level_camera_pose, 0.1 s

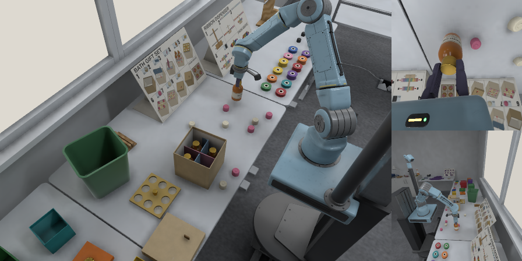R 209 954 1112, 0 100 1, -38 1 -93, 28. Base. Camera 1093, 0 76 65, 100 -1 0
R552738528500600501462501407028 B500500500

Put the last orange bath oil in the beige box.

R548733516500600501463501407001
